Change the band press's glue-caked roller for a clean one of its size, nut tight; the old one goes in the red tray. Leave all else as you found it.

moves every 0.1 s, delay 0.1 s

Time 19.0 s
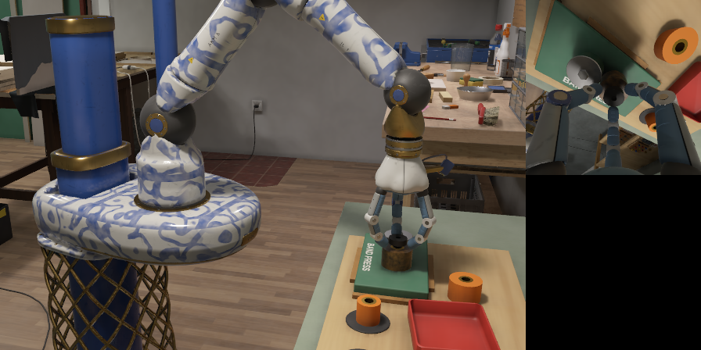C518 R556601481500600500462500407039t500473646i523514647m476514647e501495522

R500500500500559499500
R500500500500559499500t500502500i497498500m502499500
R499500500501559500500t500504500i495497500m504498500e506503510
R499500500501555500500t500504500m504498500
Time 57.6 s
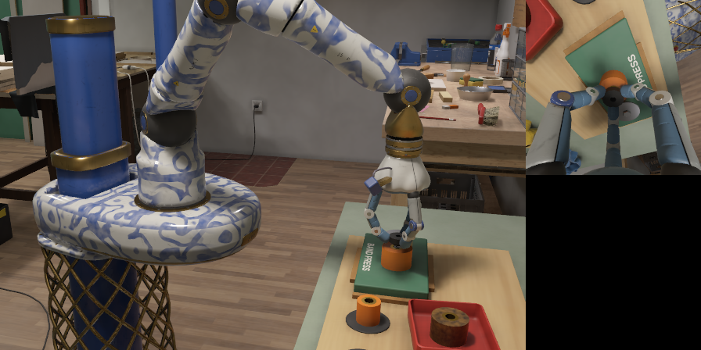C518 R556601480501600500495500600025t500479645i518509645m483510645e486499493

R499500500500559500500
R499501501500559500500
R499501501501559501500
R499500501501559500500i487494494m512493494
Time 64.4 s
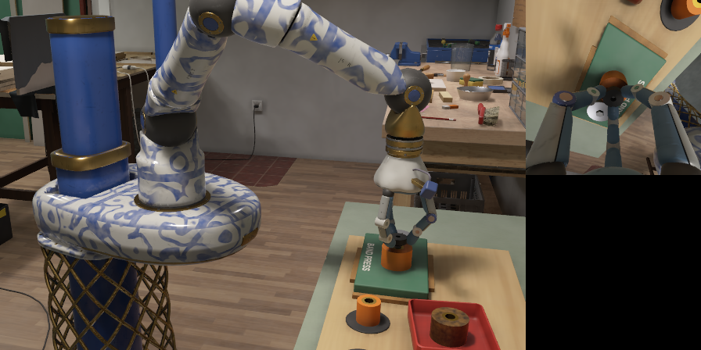C518 R556601481500600500406500535025t500479646i518510646m482510646e483504485

R500499500500555500500m514492492
R500499500501558500500
R500499500501558500500
R500499500500557500500
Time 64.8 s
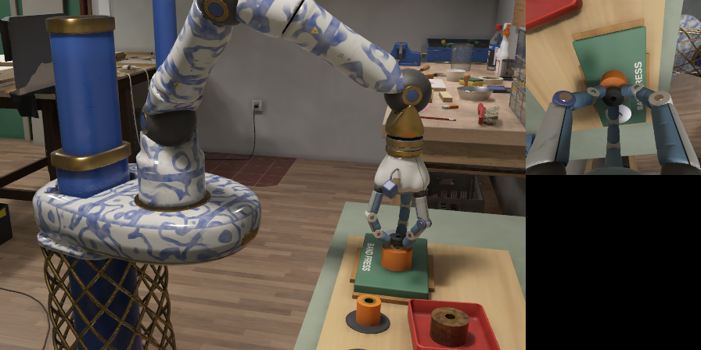C518 R556601481500600500463500593025t500479646i518510646m483510646e486500492

R499499500500557501500
R499499500501558501500
R499499500501558500500
R499499501500558500500
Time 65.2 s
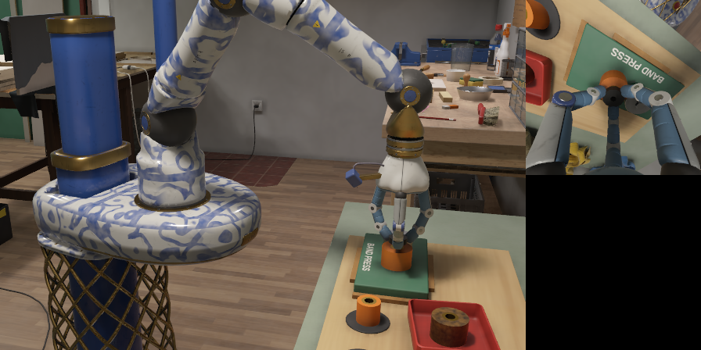C518 R556601480500600501547500588025t500479646i518510646m482510646e489497499

R500499501500558500500e505496512
R500499501500557500500
R499499501501558500500
R500499501501558500500
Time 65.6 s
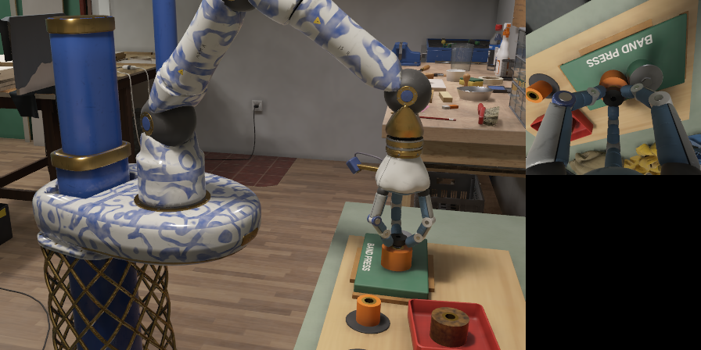C518 R556601480500600500598500520025t500479646i518510646m482510646e491495504

R500499501501557500500
R500499501500557500500
R500499501500558500500
R500499501500558500500
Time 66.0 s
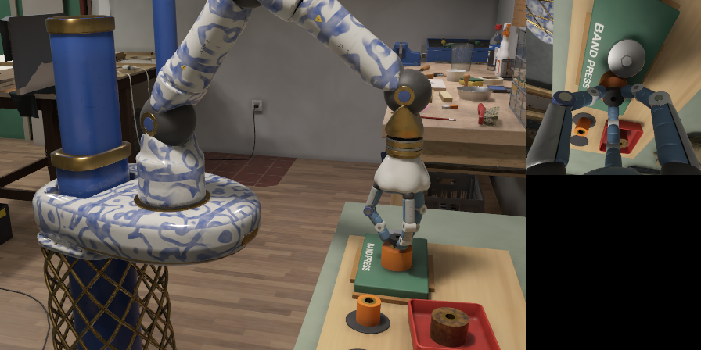C518 R556601480500600500578500438025t500480646i518510646m482510646e494495510

R500499501501558500500
R500499501501558500500
R500499501500557500500
R501499501500558500500
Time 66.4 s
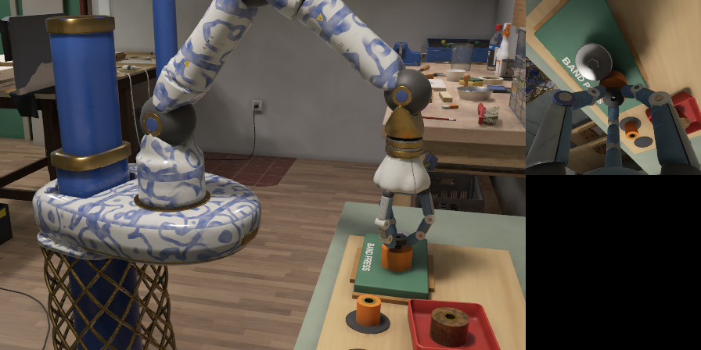C518 R556601480500600501503501400025t500480646i518510646m482510646e497495515

R500499501500558500500i484492492m514490492
R500499500500557500500
R500499500500558500500e505501509
R500499500500558500500
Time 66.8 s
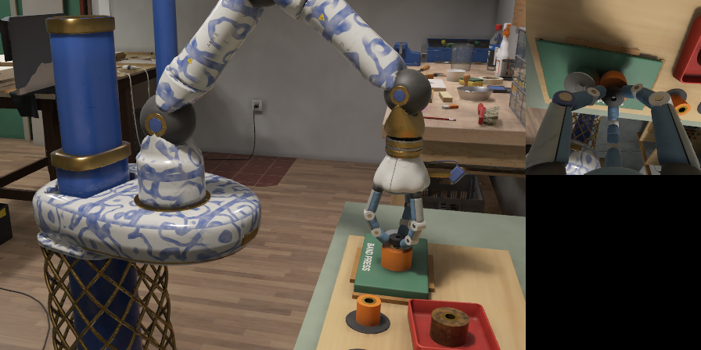C518 R556601481500600500425500434025t500480646i518511646m482510646e500495520

R500499500500558500500
R500499500500558500500
R500499500500557500500
R500499500500554500500
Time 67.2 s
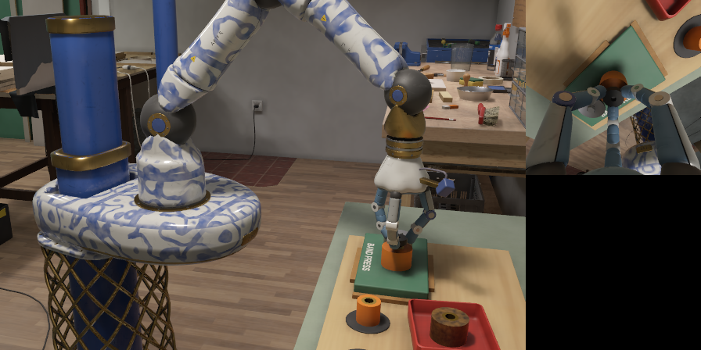C518 R556601481500600500401500515025t500480646i517511646m482510646e503496525

R500499500500533500500m515492493
R500499500500512500500
R500499500500502500500
hold
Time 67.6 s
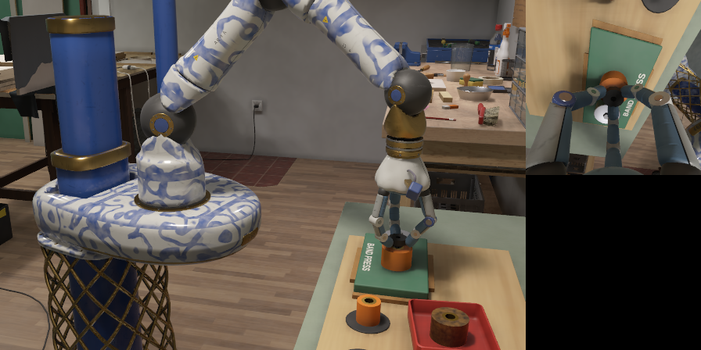C518 R556601481500600500416500554025t500480646i518511646m482510646e504497527

Rt500508497i488493495m511493495
R499498500500497500500t500503499i496498498m504498498
R500498500500492500500t500499500i501500500m499500500
R500499500500482500500i501501500m499501500
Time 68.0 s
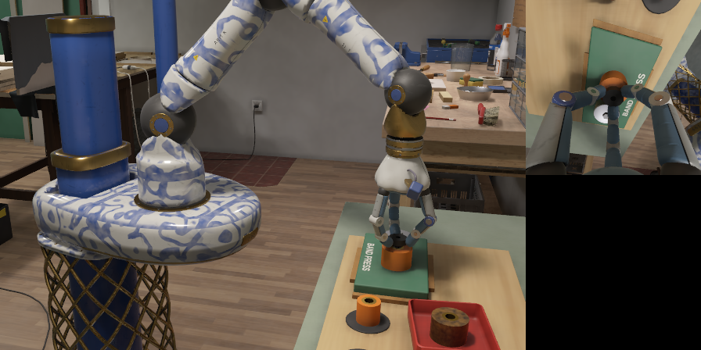C518 R556601481500600500413500549028t500478646i518512646m481510646e504497527

R500499500500469500500t500498500i501501500m499501500
R500500500500456500500t500498500i502500500m499501500
R500500500500446500500t500497500i503500500m498502500
R500500500500442500500i502500499
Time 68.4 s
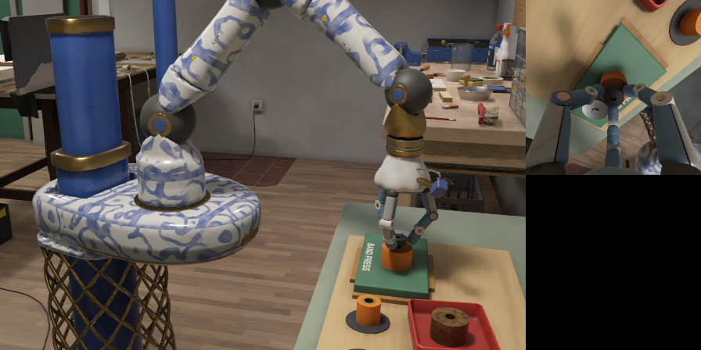C518 R556601481500600500401500488032t500476646i521512647m479512646e502496523

R500500500500441500500t500498500i502501500m498502500
R500500500500442500500t500498500i502501500m498501500
R499499500500442500500
R499499500500441500500
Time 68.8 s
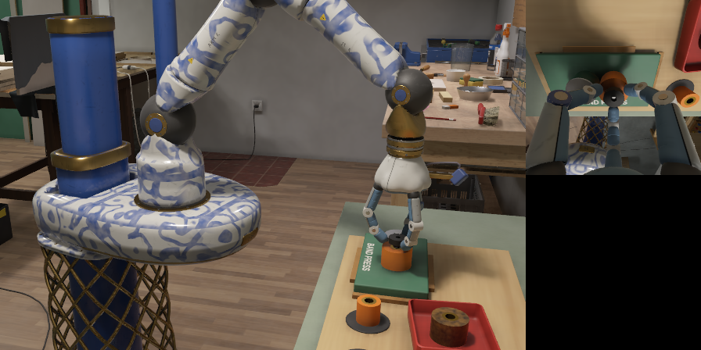C518 R556601481500600500446500416037t500473646i523513646m477513646e499495518

R500500500500441500500
R500500500500441500500
R500500500500441500500
R500500500500441500500
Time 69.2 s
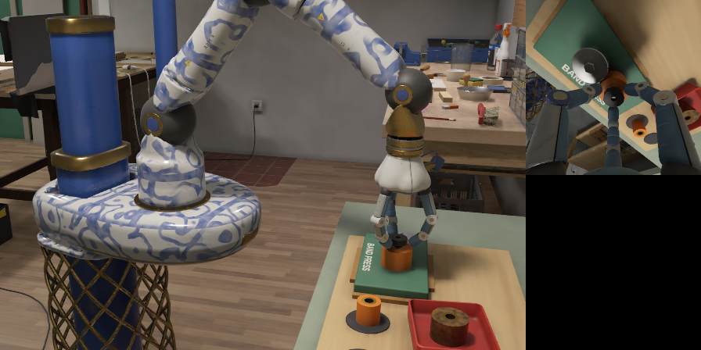C518 R556601481500600500532500405038t500473646i523514646m477513646e496494513

R500500500500441500500m499500500
R500500500500441500500
R500500500500441500500
R500500500500442500500
